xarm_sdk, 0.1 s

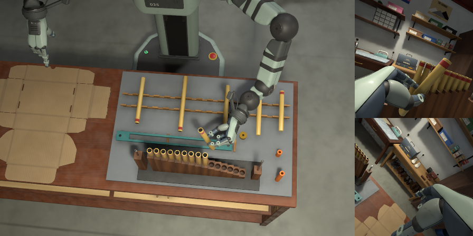R 488 -277 534, 0 0 -100, 100 0 0, 60, tips 13 -11 103, 13 88 104, 5 37 63, -9 34 56. L 627 207 202, 38 -90 -23, -92 -33 -22, 6, tips 13 -26 104, 13 -51 105, 6 -37 53, -8 -35 47. Base. Camera 1064 211 1664, -33 -8 -94, -10 99 -5
right.set_servo_cartesian([488.4, -277.1, 534.4, -179.9, 0.0, 90.0])
right.set_gripper_position(635)
right.move_thumb(12.7, -10.6, 103.2)
right.move_index(12.8, 87.6, 104.3)
right.move_middle(5.1, 37.0, 62.5)
right.move_ring(-8.6, 33.6, 55.9)
left.set_servo_cartesian([627.3, 206.8, 202.0, -136.6, -71.6, -111.9])
left.set_gripper_position(63)
left.move_thumb(12.6, -25.6, 104.2)
left.move_index(13.0, -51.0, 105.5)
left.move_middle(5.9, -37.3, 52.9)
left.move_ring(-8.1, -35.3, 47.4)
base.move(0.0, 0.0, 0.0)

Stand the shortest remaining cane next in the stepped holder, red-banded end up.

right.set_servo_cartesian([488.4, -277.1, 534.4, -179.8, 0.0, 90.0])
right.set_gripper_position(633)
right.move_thumb(12.5, -10.3, 103.3)
right.move_index(12.7, 89.0, 104.2)
right.move_middle(5.1, 36.9, 62.4)
right.move_ring(-8.6, 33.6, 55.8)
left.set_servo_cartesian([647.3, 230.0, 213.3, -130.5, -83.1, -109.4])
left.set_gripper_position(0)
left.move_thumb(13.4, -34.4, 101.8)
left.move_index(14.7, -41.2, 102.3)
left.move_middle(5.8, -37.3, 52.8)
left.move_ring(-8.1, -35.3, 47.3)
base.move(-0.1, 0.2, 0.0)
